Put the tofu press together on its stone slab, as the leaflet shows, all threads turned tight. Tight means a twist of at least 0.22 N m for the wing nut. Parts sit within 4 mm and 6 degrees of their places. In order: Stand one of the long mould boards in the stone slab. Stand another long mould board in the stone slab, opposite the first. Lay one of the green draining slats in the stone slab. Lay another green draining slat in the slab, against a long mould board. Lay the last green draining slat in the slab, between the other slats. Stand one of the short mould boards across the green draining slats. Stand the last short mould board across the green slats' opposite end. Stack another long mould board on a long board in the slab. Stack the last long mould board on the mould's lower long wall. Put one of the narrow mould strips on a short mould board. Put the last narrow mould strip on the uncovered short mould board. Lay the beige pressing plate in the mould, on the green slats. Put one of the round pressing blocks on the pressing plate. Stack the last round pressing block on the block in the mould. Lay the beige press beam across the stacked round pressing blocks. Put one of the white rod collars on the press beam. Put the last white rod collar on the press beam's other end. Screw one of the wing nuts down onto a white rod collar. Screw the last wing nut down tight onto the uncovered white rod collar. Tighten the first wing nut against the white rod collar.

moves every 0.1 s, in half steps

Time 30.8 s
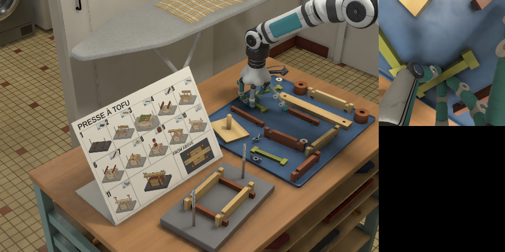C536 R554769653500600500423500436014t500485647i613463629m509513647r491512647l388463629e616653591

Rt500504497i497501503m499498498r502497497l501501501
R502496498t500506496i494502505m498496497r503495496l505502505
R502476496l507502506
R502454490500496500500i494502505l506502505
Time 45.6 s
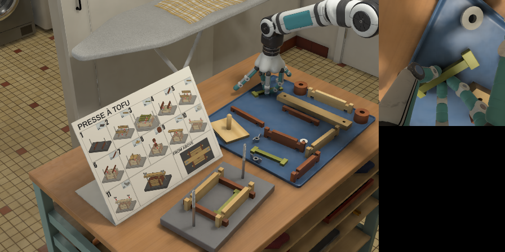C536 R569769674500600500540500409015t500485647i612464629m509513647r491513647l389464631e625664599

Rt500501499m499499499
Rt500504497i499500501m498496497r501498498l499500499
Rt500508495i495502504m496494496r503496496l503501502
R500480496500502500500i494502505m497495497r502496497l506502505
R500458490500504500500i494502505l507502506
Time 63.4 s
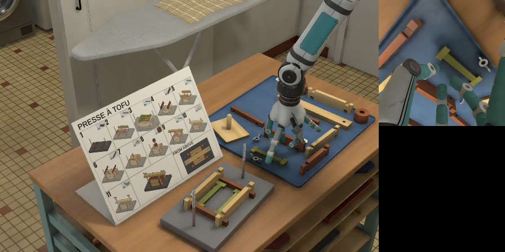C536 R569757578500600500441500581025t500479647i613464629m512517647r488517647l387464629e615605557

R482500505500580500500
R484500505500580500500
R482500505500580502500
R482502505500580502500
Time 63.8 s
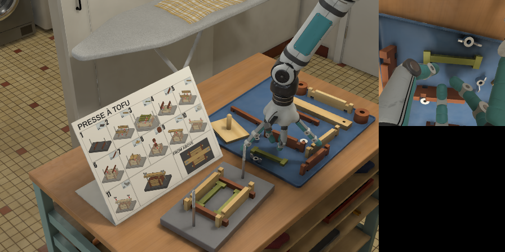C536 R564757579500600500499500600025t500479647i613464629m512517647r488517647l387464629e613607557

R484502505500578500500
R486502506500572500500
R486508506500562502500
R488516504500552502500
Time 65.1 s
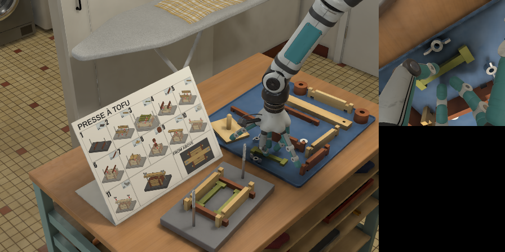C536 R559765580500600500560500580025t500479647i613464629m512517647r488517647l387464629e608615559

R502522500
R500516500
R502508500
R504502500
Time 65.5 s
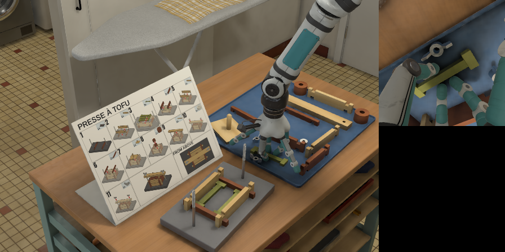C536 R559769580500600500560500580025t500480647i613464629m512517647r488517647l387464629e607618560

hold
hold
Rt500504500m497497500r502497500
Rt500506500m496495500r503496500
Rr503496500
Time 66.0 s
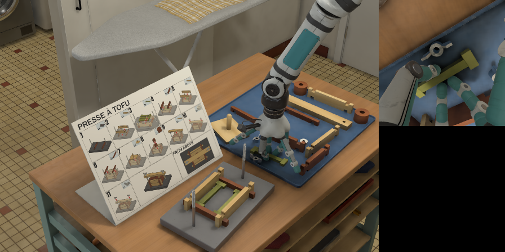C536 R559769580500600500560500580017t500484647i613464629m510513647r490514647l387464629e607618560

Rt500505500m497495500r503495500
Rt500503499i499500501m499498499r501498499
Rt500506496i496501504m497496497r503496497l503501502
Rt500507495i494501505m497495496r503496496l507502506
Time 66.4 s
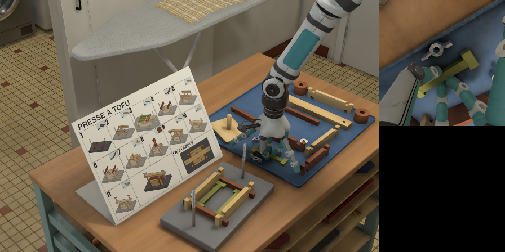C536 R559769580500600500560500580013t500486647i611464631m508512647r492512646l389464631e607618560

Rt500508496i494502505m496494497r504495497
R504486500i494502505r502495498l506502505
R504464500t500507497i494502505m498494497l506502505
R502436502i494502505r501495498l506502505
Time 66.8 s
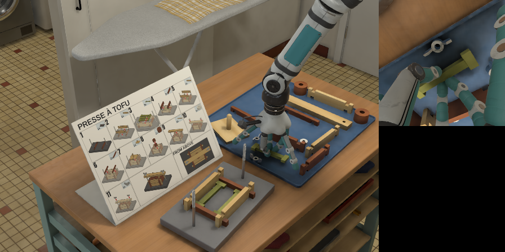C536 R559764580500600500560500580012t500486647i604466637m507512647r492512646l396466637e608616559

R502412502i494502504l506502504
R498394494500494500500i495502504l505501503
R491386484500486500500
R473396463500470500500i496501502l504501503
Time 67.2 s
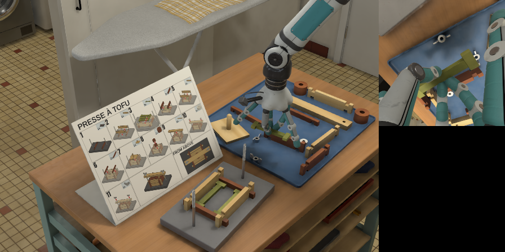C536 R557741578499600500553500585012t500486647i599468641m507512646r492512646l402468641e617601554

R454420438500448498500i500499500m499494497r501495498l505502503
R439446420500432498500i501499499l503501502
R433466410500424500500l499500499
R433478408498422500500r500495498l500500499
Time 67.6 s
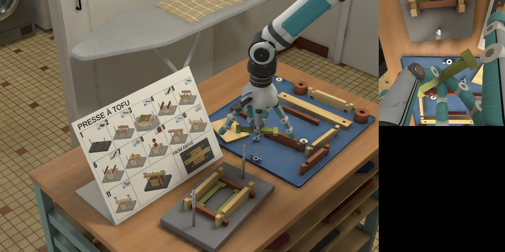C536 R543730559500600501503499600012t500486647i597468642m508511646r492512646l405469643e617598544

R433482408498422500500
R431482408500422500500l503501501
R431484408500422500500t500508496l505502502
R433500410498426502500
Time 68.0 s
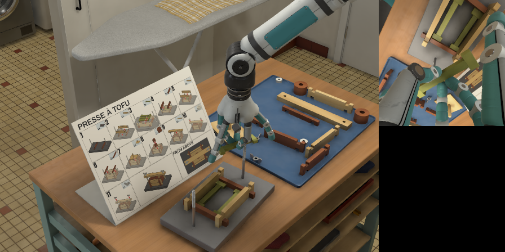C536 R527727539500600501446500584012t500486647i596468642m508511646r492512646l409470644e611603534

R439530418498430502500
R454562438498446502500
R475590465500470502500m500493498l501500501
R492598488500488502500
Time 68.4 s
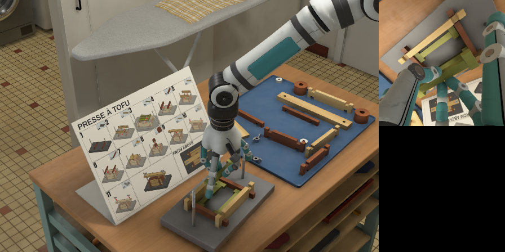C536 R518743527500600501420500561012t500486647i596468642m508511647r492512646l411471645e601617528

R502588498
R504568502
R504550502
R504530502
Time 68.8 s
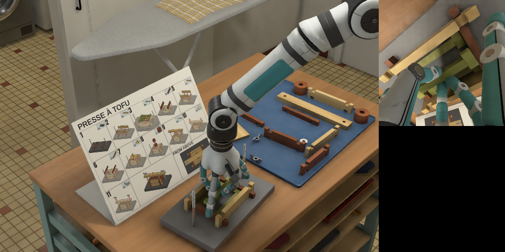C536 R518757527500600500420500560012t500486647i596468642m508511647r492512646l411471645e596627528

hold
hold
Rr499495499
hold
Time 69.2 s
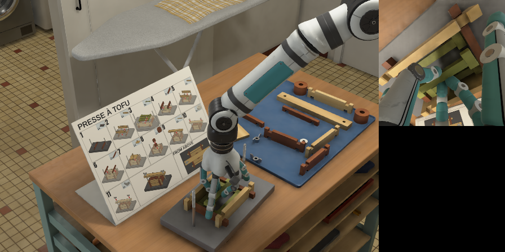C536 R518758527500600500420499560012t500486647i596468642m508511647r492512646l411471645e596628528

R502500500500502500500
R500502498500504500500
R500504498500504500500
R500506500
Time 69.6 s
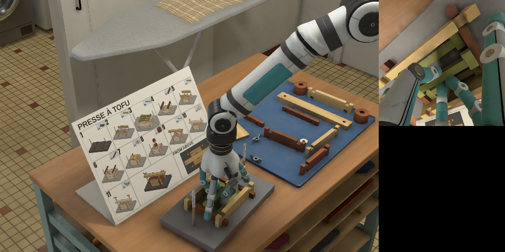C536 R518759527500600500422500562012t500486647i596468642m508511647r492512647l411471645e595629528

R502508500
R504510500
R504510500
R502508502
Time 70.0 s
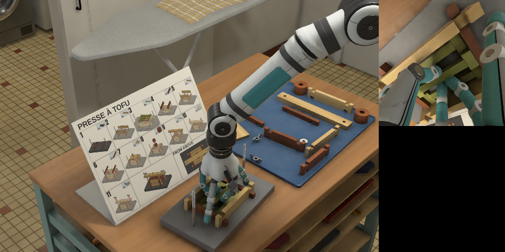C536 R518762527500600500422500562012t500486647i596468642m508511647r492512647l411471645e595631528

R502508502
R504508500
R504508500
hold
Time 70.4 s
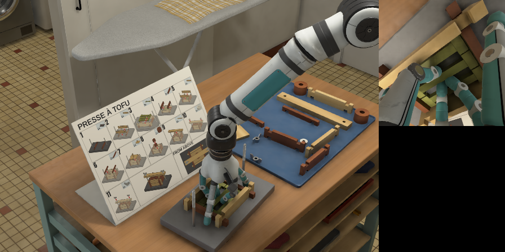C536 R518764527500600500422500562012t500486647i597468642m508511647r492511647l411471645e594633528

hold
Rt500504498i502500499m500497499r499497499
R502500500t500499500i501500500m500499500r500499500
Rm500501500r500501500
Rt500499500m501501500r499501500
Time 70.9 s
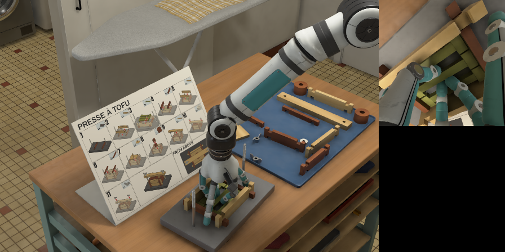C536 R518764527500600500422500562013t500484647i597469642m508511647r492511647l411471645e594633528

Rt500499500m501502500r499502500
Rm502502500r498502500l498499499
R502496502t500495500i501499499m505506500r496505500l497499499
R502490502t500494500i508497494m505507501r495506501l487496493
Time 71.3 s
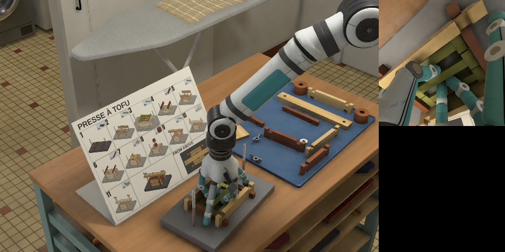C536 R517763527500600500422500562017t500482647i597468641m510513645r490513646l408470644e594633528

R504474500i510497492m505507501r495507501l485495491
R504452500t500496500i510497492m504506501l487496492
R502424502t500499500i509497493m503505501l491497493
R504404502t500501499i507498494m500500501r501500500l494498495
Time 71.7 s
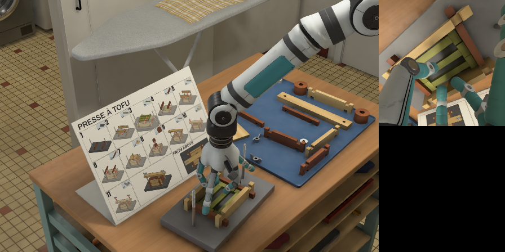C536 R517751527499600500422499562030t500478647i609464632m514519647r486519647l394465635e597625528

R508388502t500502500m498498500r502498500
R516386507m498497500
R545412526500502498500r501498500l496499496
R575446545l496499496
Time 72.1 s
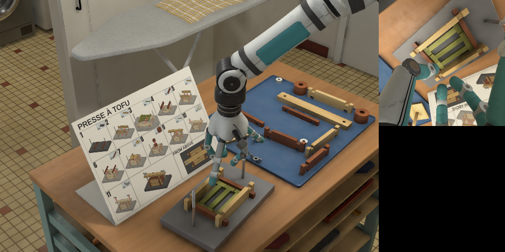C536 R524730531500600500422499563025t500480647i612464629m512517647r488517647l391464632e606609529

R592488555500504500500
R598522557l497499498
R600538557500502498500
R600540557500504498500l497499497
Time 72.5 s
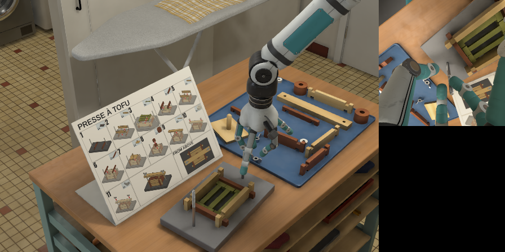C536 R545735543500600500424500565024t500480647i612464629m512516647r488516647l389464631e615599535

R600542557
R600540557500504500500
R600540557
R600540557500502500500
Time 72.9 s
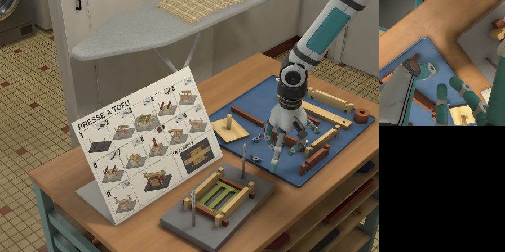C536 R567745556499600500425500567024t500480647i612464629m512516647r488516647l387464629e620595542

R596540555500504500500
R588538551
R573540540502502498500
R557540532
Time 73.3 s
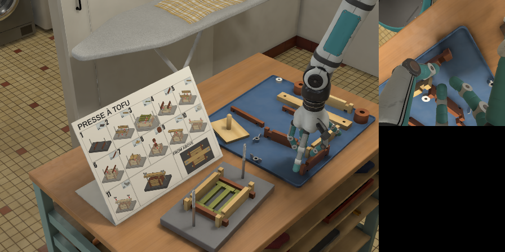C536 R585754566500600500427500568024t500480647i612464629m512516647r488516647l387464629e621596551

R535538519
R518532509
R508518504
hold
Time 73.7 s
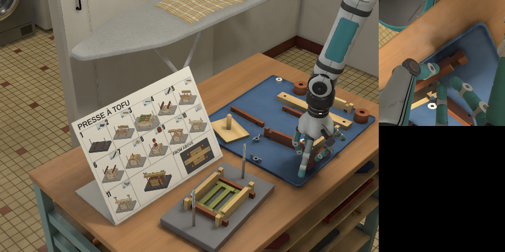C536 R588760568500600500427500568024t500480647i612464629m512516647r488516647l387464629e618600555

hold
hold
R502508500500502500500
R502516498500504502500
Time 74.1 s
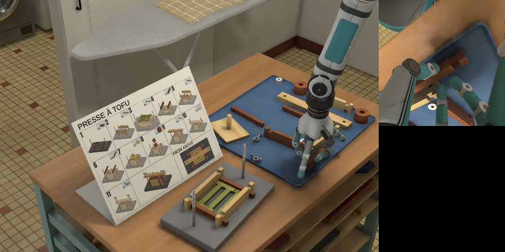C536 R588761568500600500428500569024t500480647i612464629m512516647r488516647l387464629e618601555

R502520498
R504518500498502500500
hold
R502502500500500500500
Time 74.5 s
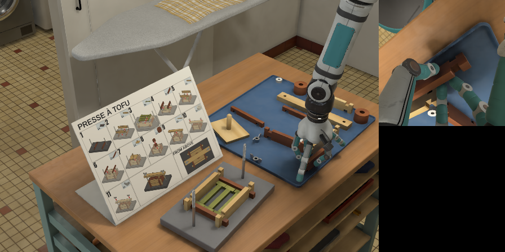C536 R588764568500600499429500570024t500480647i612464629m512516647r488516647l387464629e616604556

R502498500
hold
Rt500502500m499498500r501498500
Rt500505500m497496500r503496500
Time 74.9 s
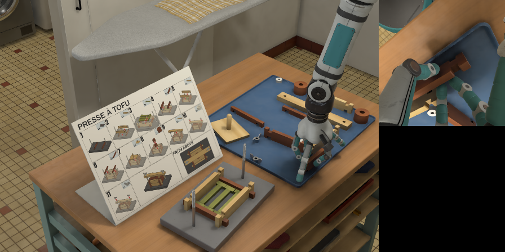C536 R588764568500600500428500570023t500481647i612464629m512516647r489515647l387464629e616604556

Rt500505500m497496500r503496500
Rt500505500m496495500r503496500
Rt500503499m498497499r502498499
Rt500510495i497501503m494492495r506492495l503501503
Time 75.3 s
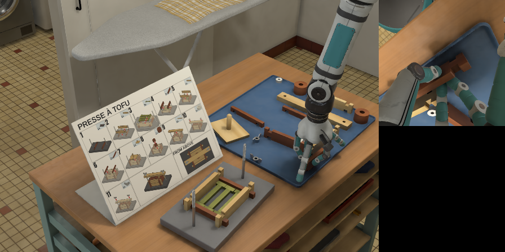C536 R588764568500600500428500570012t500486647i612464629m508511647r492512647l387464629e616604556

Rt500517490i494502505m491488491r509487491l506502505
Rt500517489i494502505m491487490r509487491
R502496500t500517489i494502505l506502505
R502476500i494502505l506502505
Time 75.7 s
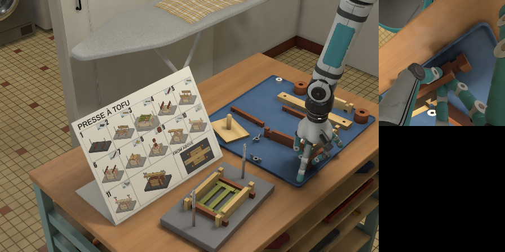C536 R588764568500600500428500570008t500488646i606465634m507510645r493510645l393465634e616604556

R500452498500496500500i494502504r508487491l506502505
R486430490500484500500t500517489i494502504m492487491l506502504
R467416479500468500500i494502504l506502504
R441416466500448500500i493502504l505502503
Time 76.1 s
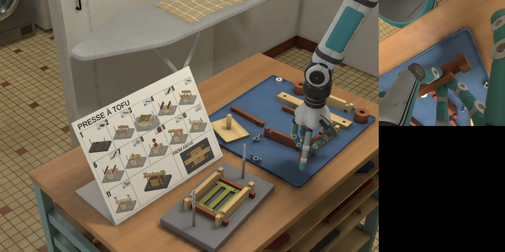C536 R582748564500600500417500556008t500488646i598468640m507510645r493510645l401468640e623594550

R423426455500432500500i493502504l506502503
R416436451500424500500i493502504m493487491r507487491
R414442449500422500500i494502503l505501503
R414442449500422500500l505501502
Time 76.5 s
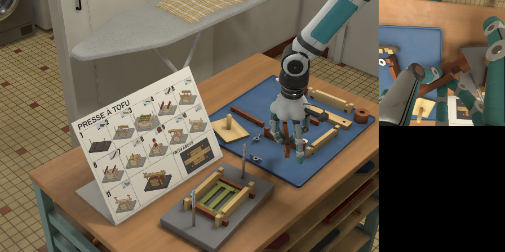C536 R563734553500600501400500500008t500488646i590471645m507510645r493510645l407470644e625591541

R414442449500422500500
R414444449498422500500
R414450449498422500500
R416474451500422500500
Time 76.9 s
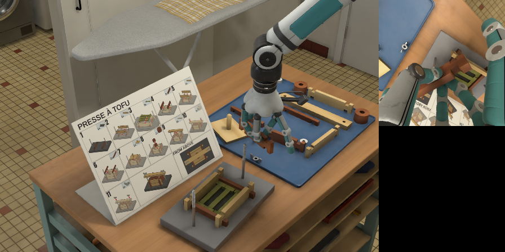C536 R543723542500600500418500443008t500488646i589471645m507510645r493510645l411471645e621593535

R422504453500428502500
R449552468498452502500
R476588487500478502500
R496594498500492502500
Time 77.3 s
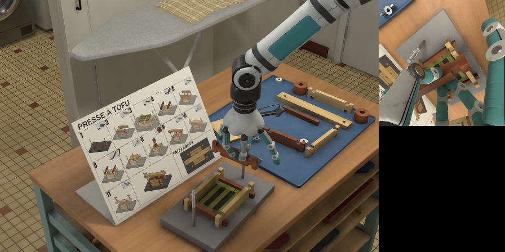C536 R532736536501600500439501421008t500488646i589471645m507510645r493510645l411471645e610604532

R504580500
R504560502m494486492r507486491
R504542502
R504520500
